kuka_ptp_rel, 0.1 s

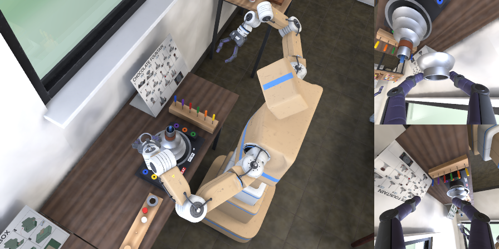R joints 94 70 -57 110 -83 24 -9, 400 -302 376, 32 56 -77, -86 50 0, 65, tips 0 -41 146, 0 40 147. L joints 103 69 -65 95 -80 19 -9, 468 349 418, 50 -50 -70, 71 71 0, 49, tips 0 33 146, 0 -33 147. Torso joints 542. Base. Camera 65 847 1647, 20 -46 -87, -88 -48 5

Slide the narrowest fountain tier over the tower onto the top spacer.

R: PTP_REL {A1 0.00, A2 -0.04, A3 -0.02, A4 -0.05, A5 -0.01, A6 -0.02, A7 -0.03}
R: GRIP(65.7)
L: PTP_REL {A1 -0.01, A2 -0.03, A3 -0.02, A4 -0.06, A5 0.00, A6 -0.01, A7 -0.04}
L: GRIP(35.0)
SET_base({forward -5.8, left -23.5, turn_left 0.05})
